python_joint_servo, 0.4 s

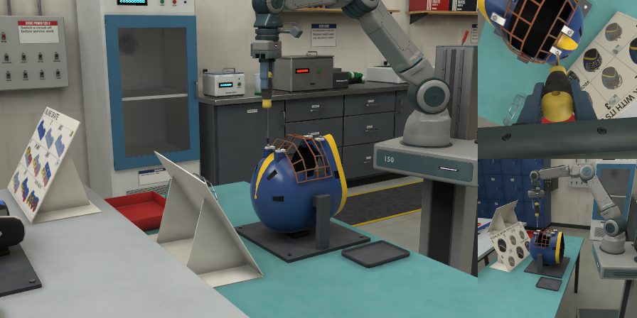R joints 47 34 41 72 -23 81 -120, 587 -222 1203, 1 -2 -100, 93 38 0, 31. Torso joints 596. Base. Camera 1719 821 1331, -68 -70 -22, -71 70 -1
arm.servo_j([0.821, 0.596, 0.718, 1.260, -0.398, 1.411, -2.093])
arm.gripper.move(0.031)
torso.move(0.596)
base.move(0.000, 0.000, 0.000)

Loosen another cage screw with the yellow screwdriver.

arm.servo_j([0.700, 0.535, 0.516, 1.289, -0.274, 1.378, -1.251])
arm.gripper.move(0.021)
